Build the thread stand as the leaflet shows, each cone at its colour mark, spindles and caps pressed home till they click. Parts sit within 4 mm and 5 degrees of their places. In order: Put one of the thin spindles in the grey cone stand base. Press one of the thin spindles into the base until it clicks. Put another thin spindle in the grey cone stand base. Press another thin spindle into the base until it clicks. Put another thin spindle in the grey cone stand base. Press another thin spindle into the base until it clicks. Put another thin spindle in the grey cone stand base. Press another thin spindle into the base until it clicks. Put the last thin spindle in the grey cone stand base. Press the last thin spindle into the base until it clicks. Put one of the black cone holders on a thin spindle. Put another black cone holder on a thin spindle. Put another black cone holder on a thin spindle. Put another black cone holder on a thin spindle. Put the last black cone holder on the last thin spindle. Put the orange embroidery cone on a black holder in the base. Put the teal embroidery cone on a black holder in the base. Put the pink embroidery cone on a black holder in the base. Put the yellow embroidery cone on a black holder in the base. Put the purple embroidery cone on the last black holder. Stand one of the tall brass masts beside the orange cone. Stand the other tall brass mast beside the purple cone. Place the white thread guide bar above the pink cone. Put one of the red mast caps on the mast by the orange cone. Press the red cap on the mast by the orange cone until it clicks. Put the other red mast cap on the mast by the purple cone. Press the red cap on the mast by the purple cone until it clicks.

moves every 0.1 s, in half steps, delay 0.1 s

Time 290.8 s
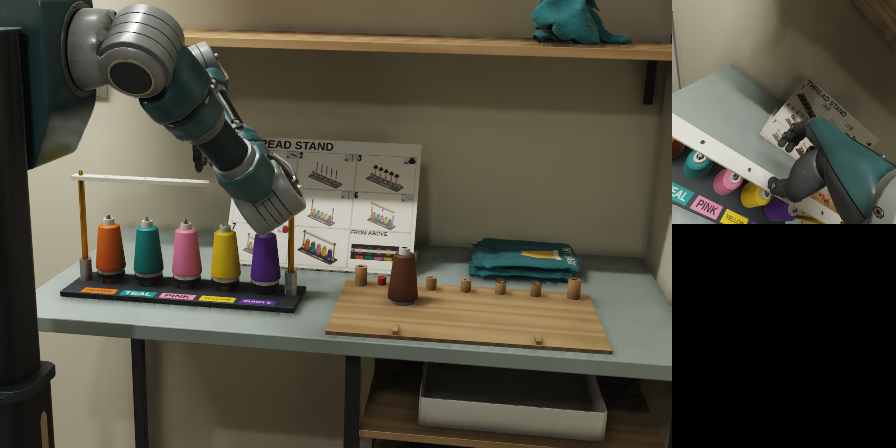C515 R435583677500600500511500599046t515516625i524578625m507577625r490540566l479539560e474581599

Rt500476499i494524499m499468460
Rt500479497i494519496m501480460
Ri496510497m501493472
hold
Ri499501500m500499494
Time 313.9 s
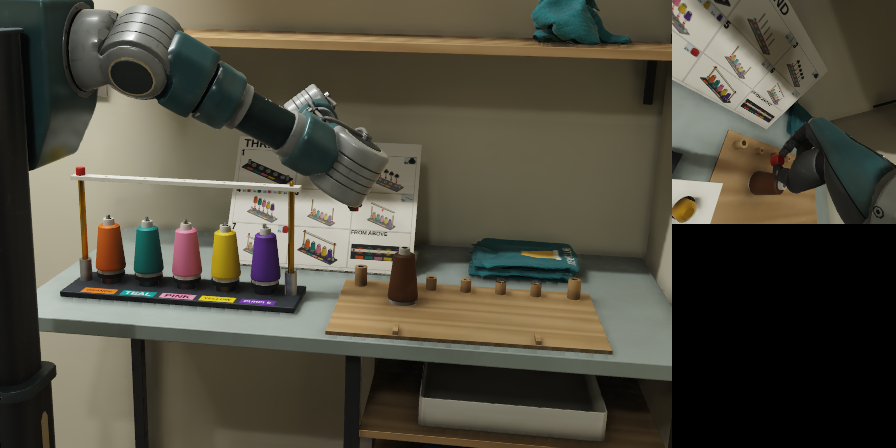C515 R508599673529595488541499591004t515534624i515562625m507545563r490541557l479541552e506563576

R423428480500466500500e516472496
R418440477500466500500
R418458477500470502500
R425476479500474502500
R443492485500478500500
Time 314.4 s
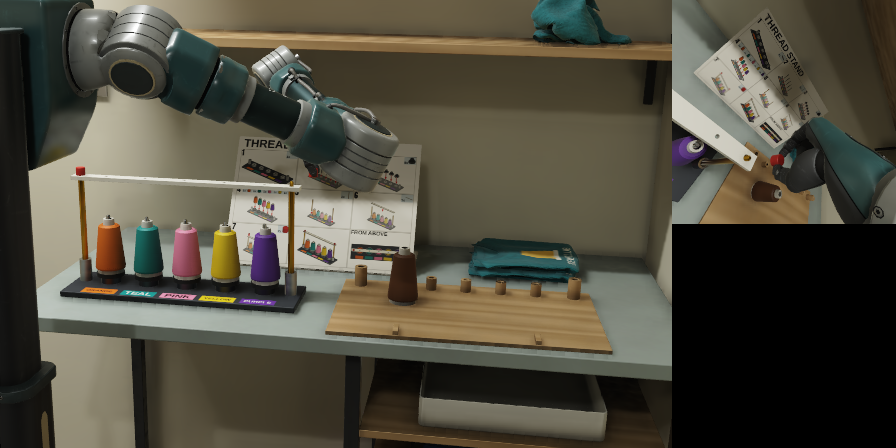C515 R488582667531595497512499599004t516534624i515562625m507545563r490543556l478542551e509557575

R463502490498482500500
R482504494
hold
hold
R498498499
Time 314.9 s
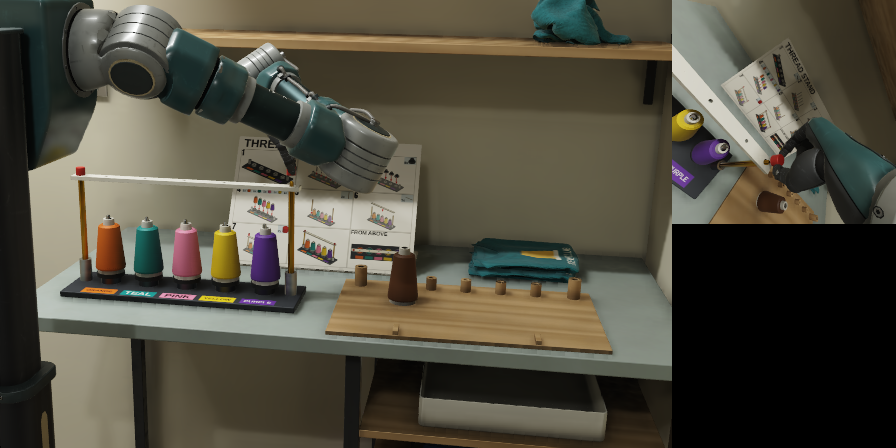C515 R479582665531595500500500600004t516534624i515562625m507545563r490543556l478542551e509558575

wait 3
R496500499
hold
hold
R498498499
hold
R497500497502500500500
R499504494505500497500
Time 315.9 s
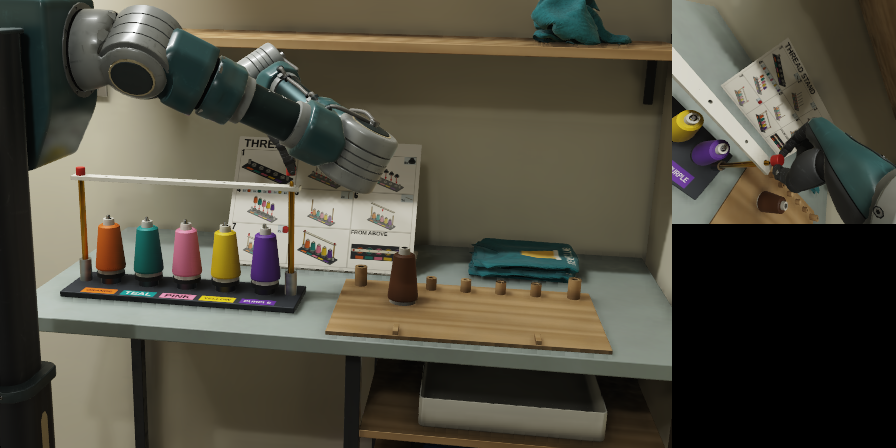C515 R479582666531595500500500600004t516534624i515562625m507545563r490543556l478542551e508558575

R499508494507500496500
R499508494505498497500
R499508494503500497500
R500506498
R498508499
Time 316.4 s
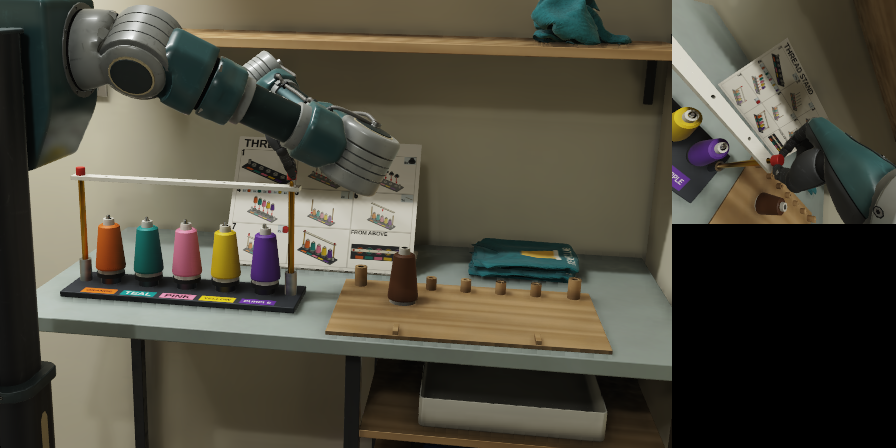C515 R479584665533594504500496600004t516534624i515562625m507545563r490543556l478542551e509558572

R498508499
R497508497
R498508499
R498506499
hold
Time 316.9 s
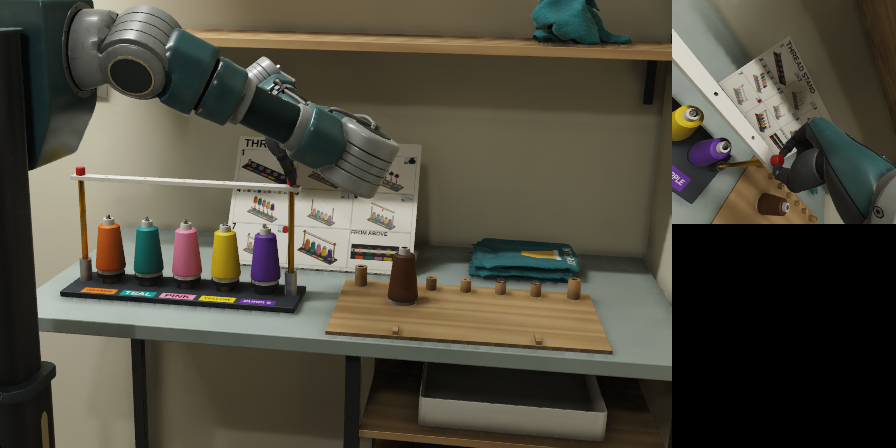C515 R479587665533594504500496600004t516534624i515562625m507545563r490543556l478542551e509559572

R498500499
hold
hold
Rt500503499i500496499
R497500497t501500500i500499500
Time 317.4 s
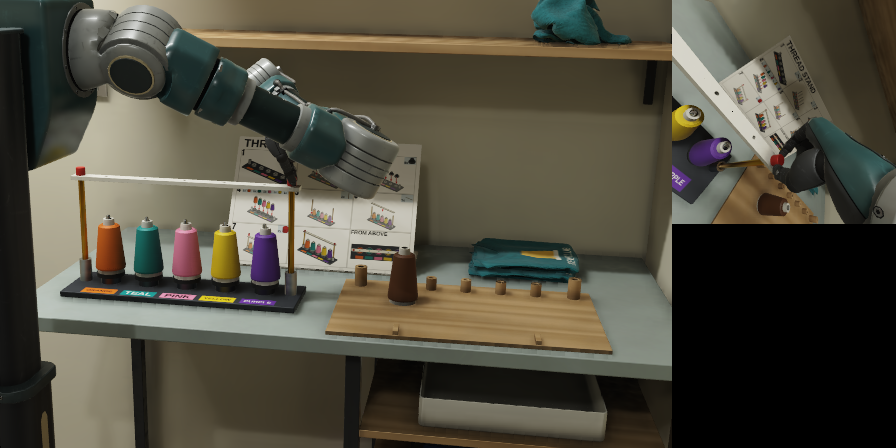C515 R479587665533594504500496600004t516534624i515562625m507545563r490543556l478542551e509559572

Rt500499500i500501500
R498498499t500499500i500502500
R498490499t500498500i500502500
R496480499t500497500i500503500
R496470501t500491500i500507500m500499504r500499504l500499503
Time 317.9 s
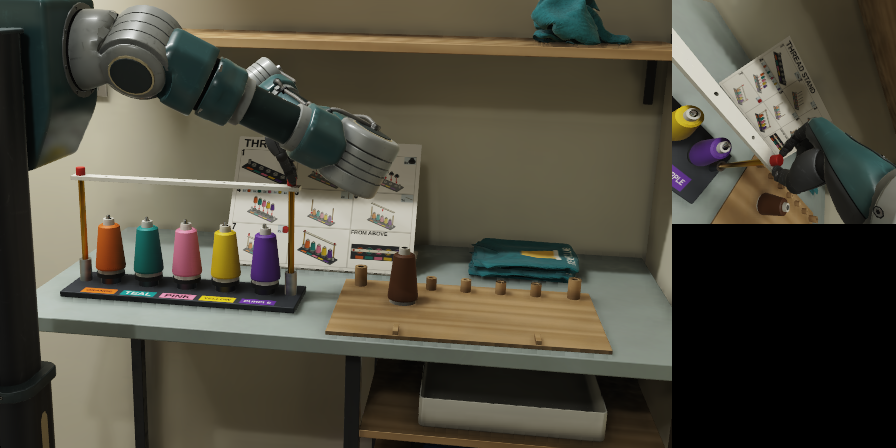C515 R479586665533594504500496600008t515532624i515564625m507545563r490543556l478542551e509559572

R498470507t500491500m500499506
R496480517m499500507r500497504l501498506
R496492528m499500506r500499505l500499503
R497500530m500500505r500499505l500500503
R497500523m500499503r500500504l500500502
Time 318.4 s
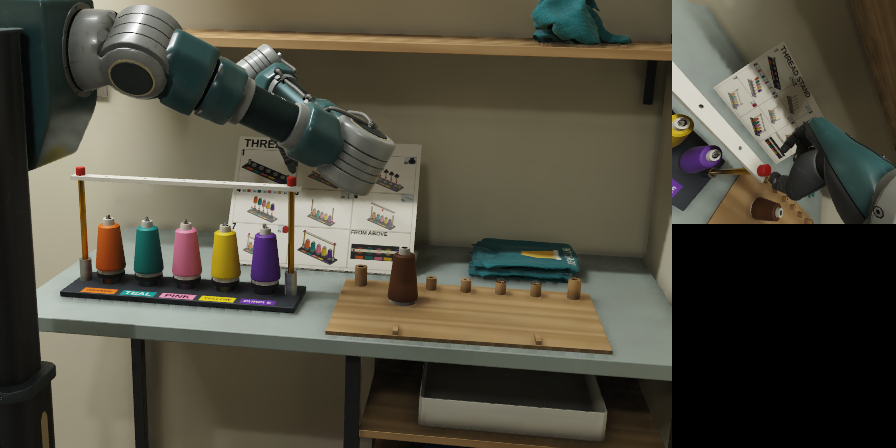C515 R479581670533594504500496600020t515523624i515571625m506544571r490540562l478540556e508559576

R497498511m500500502
R497498503r500500502l501500502
Rm500500501
Rm500500501l500500501
Rl500499501
R497504497
